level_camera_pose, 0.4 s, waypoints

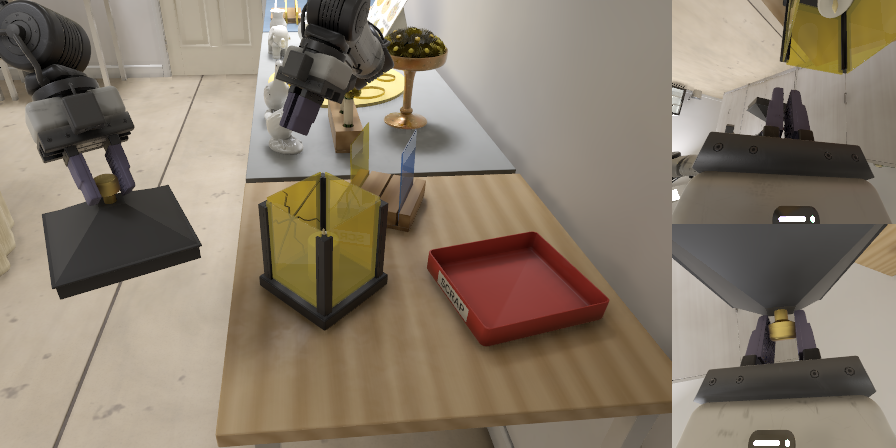R -254 290 498, 39 79 -47, 77 0 64, 27. L -57 302 712, -36 85 -39, 73 0 -68, 6. Base. Camera 1376, 1 56 83, 100 -1 0
R437572375539579453577500564027 L486576428464585461573500432006 B500500500

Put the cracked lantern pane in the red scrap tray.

R437572375539579453577500564000 L485605428464585461572500431026
